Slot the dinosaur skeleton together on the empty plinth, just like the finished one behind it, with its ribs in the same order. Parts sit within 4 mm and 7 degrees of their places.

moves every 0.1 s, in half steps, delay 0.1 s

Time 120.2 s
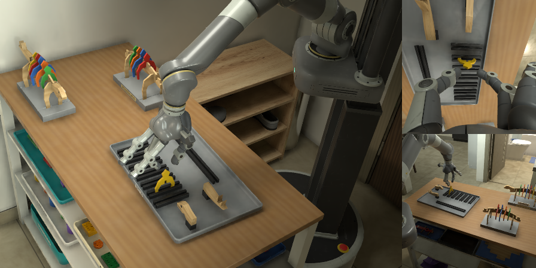C538 R495748532494600496415493448035t500470676i530623659m500528678r470624657e565635594

hold
hold
R501512502500502500500
R501528502
R501538502
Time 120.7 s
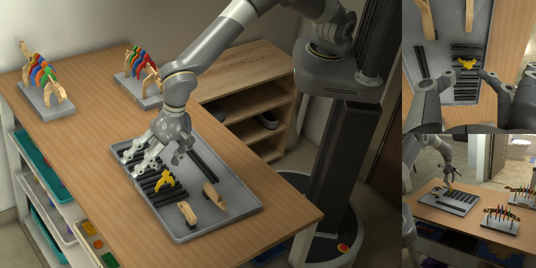C538 R495749533494600496414493449035t500470676i530623659m500528678r470624657e565635594

R500540500501500502500
R500534500
R501524502500500500500t500504500m500496500
R501514502m500495500
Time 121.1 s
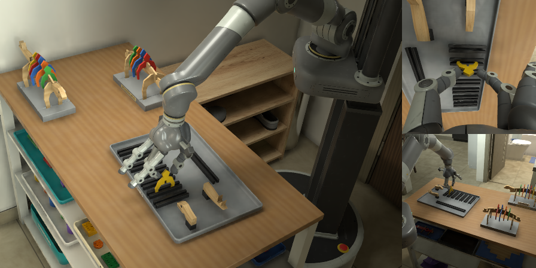C538 R495757533494600496414493449035t500470676i530623659m500528678r470624657e564639592

R500508500t500504500
Rt500504500m500495500
R500500500t500504500m500495500
Rt500504500m500495500
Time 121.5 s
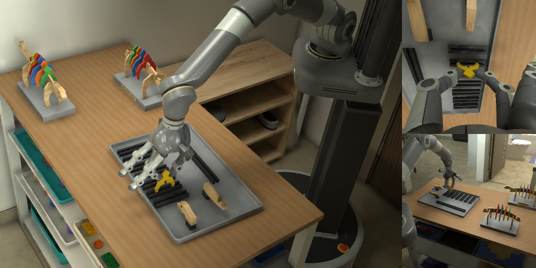C538 R495759533494600496414493449024t500475676i530623659m500523678r470624657e563640592

Rt500504500m500495500
Rt500499500m500499500
Rt500504498i500501499m500492497r500499502
Rt500510496i500497503m500484493r500496504
Rt500514495i500493506m500479491r500493506
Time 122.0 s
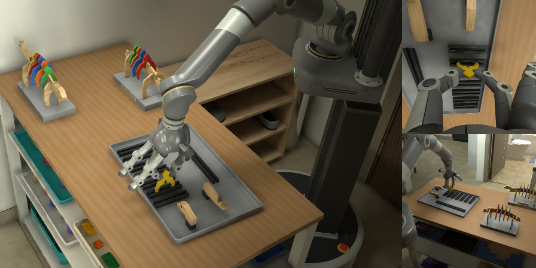C538 R495759533494600496414493449019t500477676i530623659m500519678r470624657e563640592

Ri500491507m500481492r500493506
Ri500491507r500492506
R500496500i500493505m500481492r500492506
R500478500i500493504r500492506
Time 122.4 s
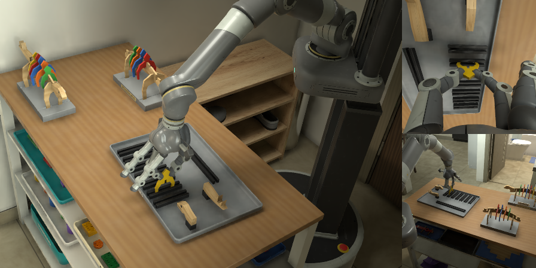C538 R495759533494600496414493449015t500479675i530614666m500517677r470617663e563640592

R499458504i500496503r500492505
R498438520i500495503r500492505
R495432539i500494503r500492505
R489442566i500498501r500492505
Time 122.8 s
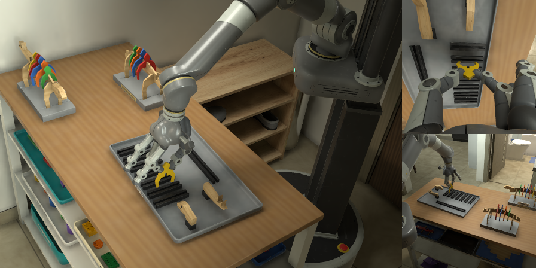C538 R495751534494600496414493449015t500479675i530608670m500517677r470607670e565635594

R486460590502498499500i500497502
R483472603i500495502
R483476608501498498500i500496502r500499500
R483476610499498498500
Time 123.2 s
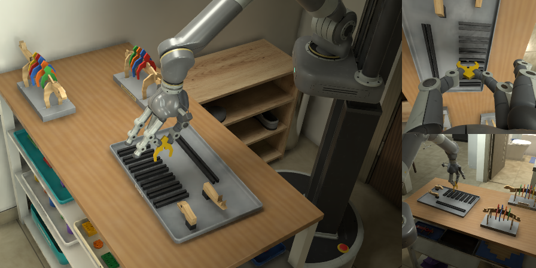C538 R491741552493600496415493448015t500479675i530603673m500517677r470600675e566624605

R483476610500498500500i500497501r500499500
R483476610502498499500r500497501
R483476610
R483476610501498498500i500497501r500497501e508476546
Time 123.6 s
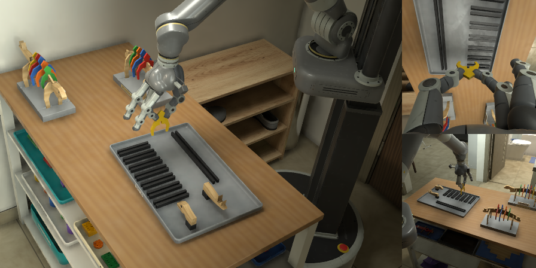C538 R488735577494600496416493447015t500479675i530597675m500517677r470598675e567615619

R481476610
R481476610500498500500
R483476610
R483476610502498499500
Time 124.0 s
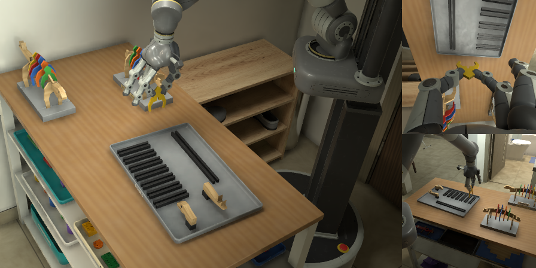C538 R484730601494600496416493446015t500479675i530595676m500517677r470595676e568610630

R483476610
R481476608502498499500
R481476610
R483476610499498498500
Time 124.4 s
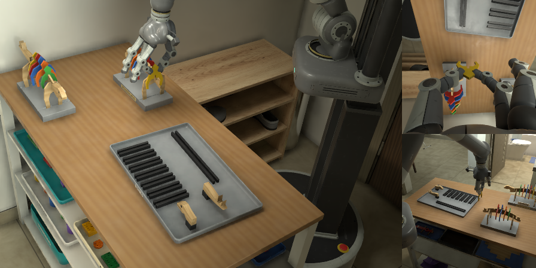C538 R480725625494600496417493444015t500479675i530595676m500517677r470595676e569608640

R484480605
R485496594502498499500
R488518577
R490540551
